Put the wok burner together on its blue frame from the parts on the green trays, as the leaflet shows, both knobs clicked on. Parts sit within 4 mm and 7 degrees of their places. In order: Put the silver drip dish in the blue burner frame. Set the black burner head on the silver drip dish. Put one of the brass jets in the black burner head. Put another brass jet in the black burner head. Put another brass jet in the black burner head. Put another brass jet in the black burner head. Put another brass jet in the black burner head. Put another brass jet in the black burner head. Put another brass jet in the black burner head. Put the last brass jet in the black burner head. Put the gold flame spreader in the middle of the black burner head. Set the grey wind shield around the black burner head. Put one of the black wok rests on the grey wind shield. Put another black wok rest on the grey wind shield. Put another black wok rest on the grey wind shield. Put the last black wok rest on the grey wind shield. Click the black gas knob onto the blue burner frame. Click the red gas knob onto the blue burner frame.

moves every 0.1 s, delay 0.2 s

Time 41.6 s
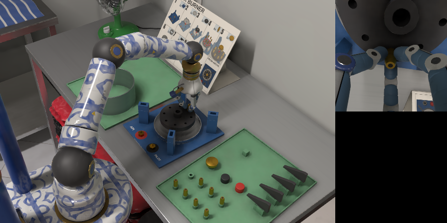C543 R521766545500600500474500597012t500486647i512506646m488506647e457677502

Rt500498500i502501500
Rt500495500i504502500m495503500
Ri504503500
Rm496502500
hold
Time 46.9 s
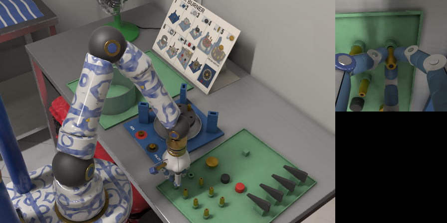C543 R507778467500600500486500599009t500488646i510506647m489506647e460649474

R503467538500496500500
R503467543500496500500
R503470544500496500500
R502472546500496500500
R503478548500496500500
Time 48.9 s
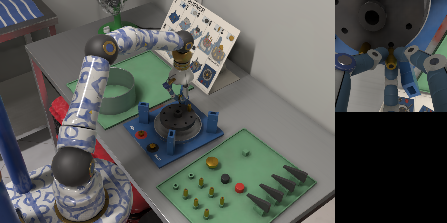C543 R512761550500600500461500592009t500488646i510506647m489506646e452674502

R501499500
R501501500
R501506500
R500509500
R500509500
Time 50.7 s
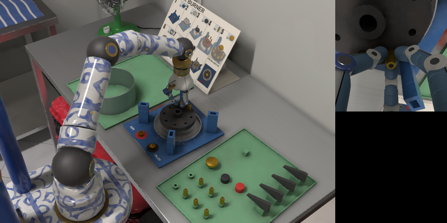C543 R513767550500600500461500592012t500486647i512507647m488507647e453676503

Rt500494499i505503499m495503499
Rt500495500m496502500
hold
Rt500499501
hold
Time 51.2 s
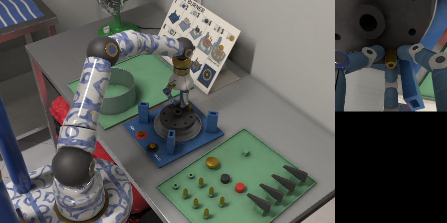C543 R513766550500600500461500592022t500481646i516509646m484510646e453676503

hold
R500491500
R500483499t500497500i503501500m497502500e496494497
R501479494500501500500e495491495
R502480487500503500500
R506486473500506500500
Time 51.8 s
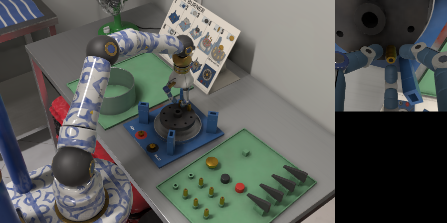C543 R513762550500600500461500592027t500478647i519511646m482511646e452674502

R508494460500508500500
R510499451499510500500
R511501447499511500500e498483486
R511502446499512500500e500485487
R511503446499512500500e503486486
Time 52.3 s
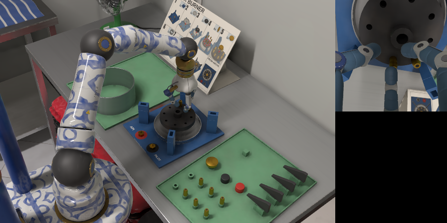C543 R516757534500600501472499596031t500477647i520511646m480512646e451665496

R511504446499512500500e506488486
R511506446499512500500e508490488
R511509446499512500500e511493490
R511512447499511500500e513496491
R510516449499511500500e516499492
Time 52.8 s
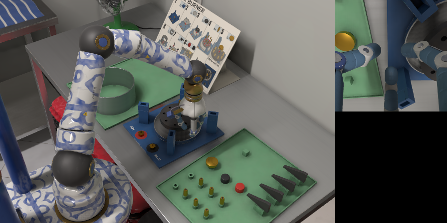C543 R522760502500600501496499600031t500477647i520511646m480512646e454657487

R510517450499511500500e519501493
R510516454499510500500e520502494
R509515459500509500500e519503495
R506511470500506500500
R503507480499504499500
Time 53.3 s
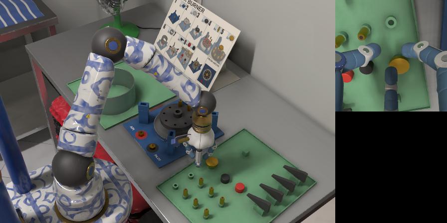C543 R527768478500600500514500599031t500477647i520511646m480512646e462657483

R502503491
hold
R500500500
hold
R500501500
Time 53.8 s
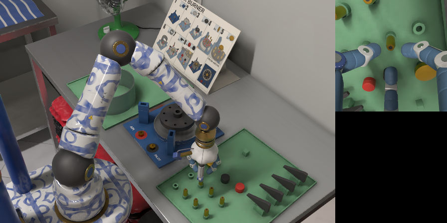C543 R529771469501600500521500598031t500477647i520511646m480512646e467658482

R500505500
R499511499
R499517499
R499519499t500503500i498499500m502499500
R500517500t500505500i496498500m504498500
R500512500t500505500
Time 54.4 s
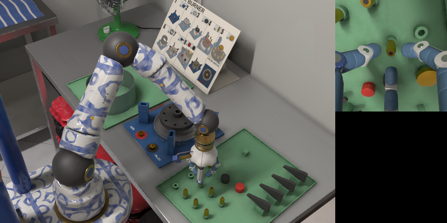C543 R529777468501600500521500598031t500477647i520511646m480512646e470660483

R500506500t500505500i496498500m504498500
Rt500505500i496498500m504498500
Rt500505500i496498500m504498500
Rt500505500i496498500m504497500
Rt500505500i496498500m504497500
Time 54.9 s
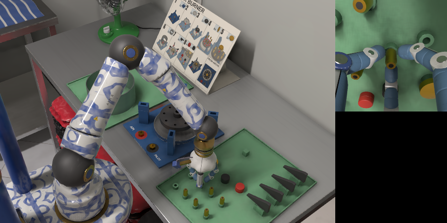C543 R528782468501600500521500598019t500483647i516509646m484509646e472662483

Rt500503500i496498500m504497500
R500499500t500502499i499499499m502499499
R500494500t500508496i492495495m509495495
R500488501t500514492i485491490m516490489
R500481504t500517490i480489487m520488486e488493500
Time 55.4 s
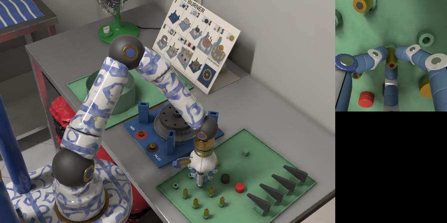C543 R528781468501600500521500598012t500487647i513507647m487508647e472662483

R499477511t500516491e484493502
R498478525e481495506
R496483538e481499510
R496486546e481504513
R496487550t500513493i484491490m516489490e482506514
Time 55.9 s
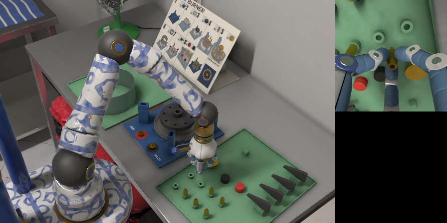C543 R528771476501600500521500598009t500489646i512506646m489507646e465658484

R495487551t500511494i486492492m514491491e484507513
R495487551t500513493i484491490m516489490e486508513
R495487550t500514492i482490489m518488488e489509512
R496487551t500515492i481490488e491510512
R496488551e494512512
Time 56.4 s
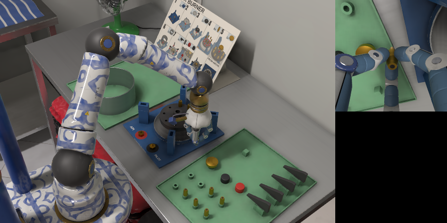C543 R525763505501600499521501598009t500489646i512506646m489507646e454662493

R495490551e496514512
R495493547e499515512
R496497540e501515511
R498503527e502512509
R499507515
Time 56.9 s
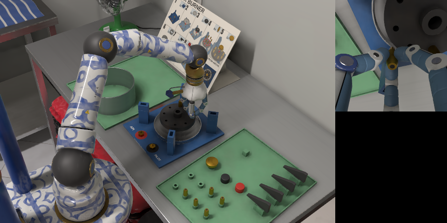C543 R523758529501600499521501598009t500489646i511507646m489507646e452669498

R500505506
R500502501
hold
hold
R500505498
R500509498
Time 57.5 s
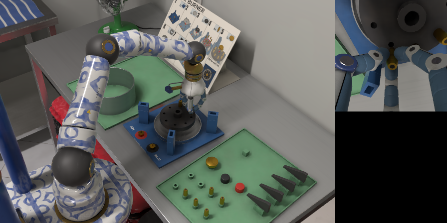C543 R523760535501600500521500598009t500489646i511507646m489507646e453672501

R500511498
R500510499
R500509500
R500508500
R500505499
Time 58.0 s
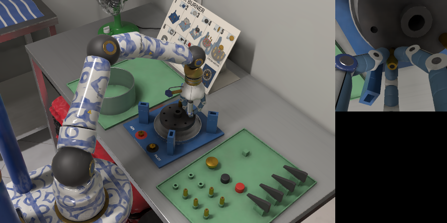C543 R523765534501600500521500598009t500489646i511507646m489507646e453674502

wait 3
Rt500508496i490495494m510493494
R500500500t500501500i499500500m501500500
Rt500499500i501500500m499500500
Rt500498500i501501500m499501500
Rt500498499i502501499m498501499
Rt500497500i502501500
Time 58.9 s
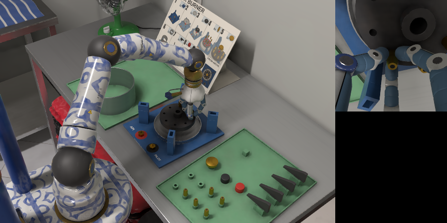C543 R523767534501600500521500598014t500487647i513508646m487508647e454675502

Rt500494500i505503500m495502500
Rm496502501
Rt500496500i502501501m497501501
Rt500498500
hold
hold
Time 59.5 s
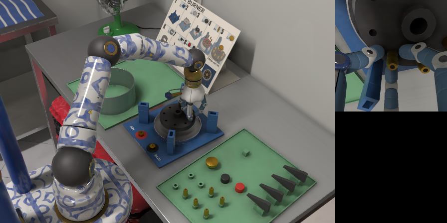C543 R523767534501600500521500598024t500481646i518510647m483510647e454675502

R500492500
R500484499t500497500i503501500m498501500
R500478496i503502500
R499478490500499500500m498501500
R498485476500496501500e493484490
R496494463500494501500
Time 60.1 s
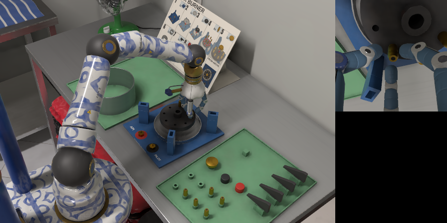C543 R523760533501600500521500598028t500478646i519511647m481511647e453670499

R496499454500493500500
R495502450499493500500
R495503447499492500500
R495503447499492500500
R496504447499492500500e502484480
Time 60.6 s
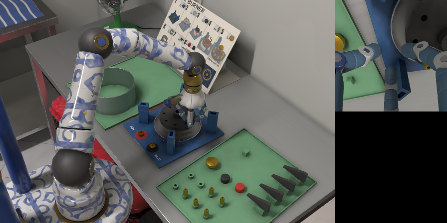C543 R520758511501600501509499600030t500477646i520512647m480511647e450658489

R496507448499492501500e505487482
R496510449499493501500e508488482
R496513449499493500500e511490482
R495515450499492500500e513492483
R495516452499493500500e516494484
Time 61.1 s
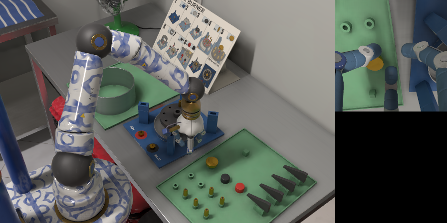C543 R518762484500600501495499600030t500477646i520512647m480511647e454650478

R496515456499494500500e517496486
R497513462499494500500e516498488
R498510472499496500500e512500491
R498506482500497500500e508501495
R499503491e504500498
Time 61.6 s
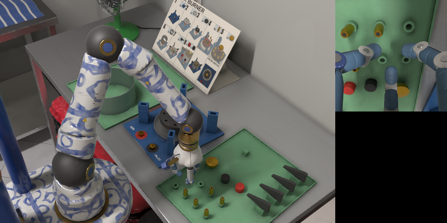C543 R515770460500600500482500598030t500477646i520512647m480511647e462648470

Re501500500
hold
hold
R500505500
R500512500
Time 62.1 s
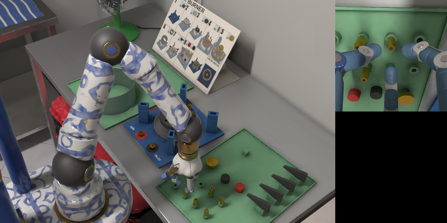C543 R515772457500600501481499598030t500477646i520512647m480511647e463648470

R499517500
R499518500t500502500i497498500m503498500
R500516500t500505500i495497500m505497500
R500512500
R500506500t500505500i495497500m505497500
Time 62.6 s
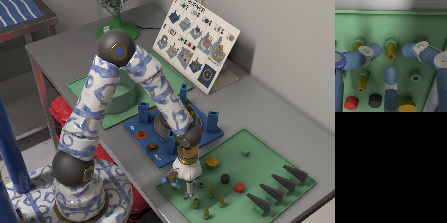C543 R515779457500600500481500598028t500478646i519511647m481511647e469652472

R500502500t500505500i495497500m505497500
Ri495497500m505497500
Rt500505500i495497499m505497499
Rt500499500i495497499m501499499
Rt500505497i492495495m508495495
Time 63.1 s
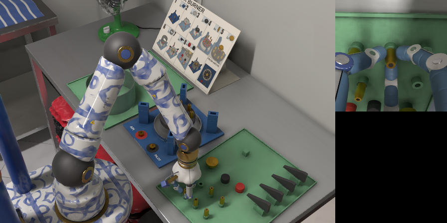C543 R515782457500600501481499598013t500485647i512507647m488507647e471653472

R500499500t500511494i485491491m515491491
R500494500t500512494i486492491m516492491
R500487500
R499480503m514492492
R499475509
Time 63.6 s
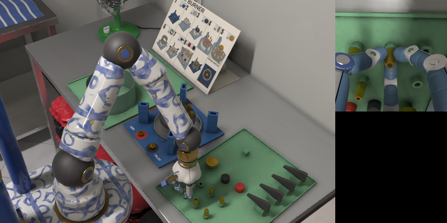C543 R515780457500600501481499598010t500486646i510506646m489506646e469651471

R497474522t500512494i486492491m515492491e473492504
R496474534t500514493i484491490m517491490
R494475542t500515492i483490488m519490488
R494475545t500516492i482489487m519489487
R494476545t500515492
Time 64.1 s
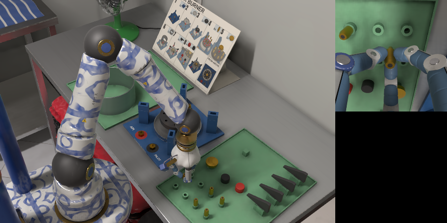C543 R514768466500600501481499598009t500486646i510506646m489506646e458647472

R494477546500501501500i482489488e479501509
R493478546e482504511
R493481547e485505511
R493486549e489508514
R493491550e492511518
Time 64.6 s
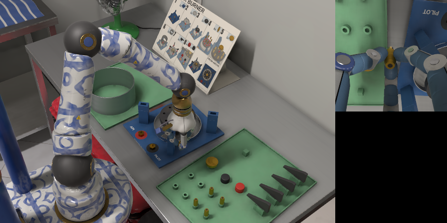C543 R510754492500600500482500598009t500487646i510506646m489506646e444647477

R493497551
R493502551
R493504551
R493505551
R493506550501501500500e499523524
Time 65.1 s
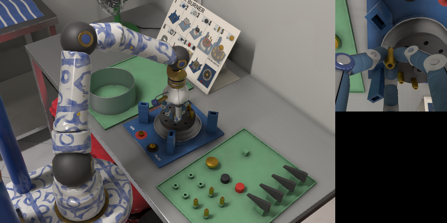C543 R507751520499600499482500598009t500487646i510506646m489506646e441655488

R493507549e499525524
R494511543
R496516534
R498517520
R500514508
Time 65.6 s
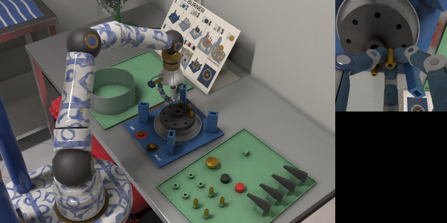C543 R503755543500600499483501598009t500487646i510506646m489506646e442666498

R500508501
Rt500511495i489491493m513492493
hold
hold
R501504500i488492492m513491492
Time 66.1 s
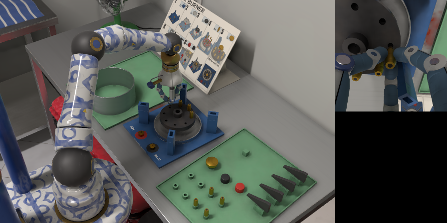C543 R503761548500600500483500598009t500486646i510506646m489506646e443670501

R501508501
R501510501
R501510500
R501509499
R500508500
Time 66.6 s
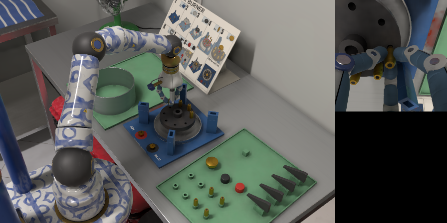C543 R503763549500600500483500598010t500486646i510506646m489506646e443671502

hold
R500501500
hold
hold
Rt500506497i494496496m507496496
